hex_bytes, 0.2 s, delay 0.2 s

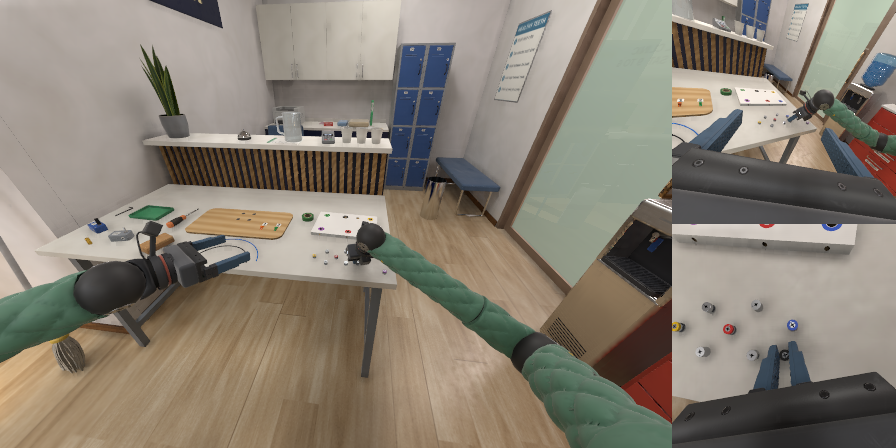R 85 575 661, -10 86 49, 98 0 21, 14. L -250 332 425, 65 16 74, 75 -7 -65, 110. Camera 1395, 0 53 85, 100 0 0

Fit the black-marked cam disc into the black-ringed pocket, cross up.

8228007C1800800800FFF800800800800800800000
